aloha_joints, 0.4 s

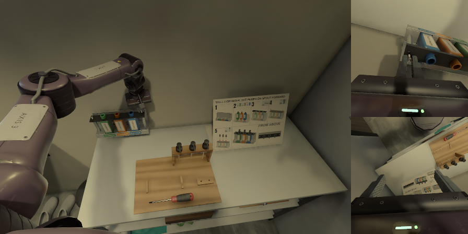R joints -7 146 27 104 -83 57 126, 414 -301 598, 0 0 -100, 0 100 0, 110. L joints 85 35 -101 50 -69 -4 139, 652 358 229, 17 11 -98, -55 84 0, 9. Torso joints 919. Base. Head 16 47. Camera 134 23 809, 65 19 -73, 28 -96 0
[1.482, 0.616, -1.757, 0.880, -1.202, -0.064, 2.431, 0.09, -0.115, 2.556, 0.464, 1.816, -1.451, 0.992, 2.191, 1.00, 0.919, 0.000, 0.000, 0.000, 0.280, 0.820]

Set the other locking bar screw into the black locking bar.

[1.478, 0.612, -1.759, 0.873, -1.196, -0.064, 2.428, 0.00, -0.116, 2.557, 0.464, 1.815, -1.451, 0.993, 2.191, 1.00, 0.919, 0.000, 0.000, 0.000, 0.280, 0.820]
